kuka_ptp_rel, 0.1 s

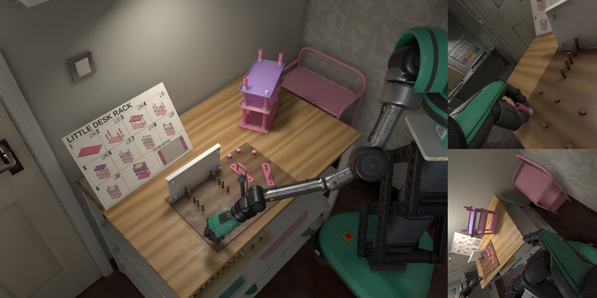R joints 8 55 -32 118 -81 56 -119, 306 -51 255, -49 86 -13, 64 26 -72, 96, tips 15 -12 123, 21 106 124, 4 106 125, -13 107 122, -28 104 102. L joints -40 16 82 60 36 -35 12, -215 756 44, -2 6 -100, 19 -98 -7, 7, tips 15 -36 124, 24 -57 125, 6 -59 125, -10 -40 62, -21 -39 56. Torso joints 380. Base. Camera -848 728 1152, 68 0 -74, 0 -100 -1

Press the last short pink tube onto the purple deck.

R: PTP_REL {A1 0.06, A2 -0.05, A3 -0.04, A4 -0.04, A5 -0.04, A6 0.02, A7 0.04}
L: PTP_REL {A1 -1.29, A2 -0.71, A3 0.01, A4 4.26, A5 0.93, A6 -3.92, A7 0.43}
L: GRIP(0.0)
L: SET_ring({ring_x 0.1, ring_y 0.1, ring_z -1.2})
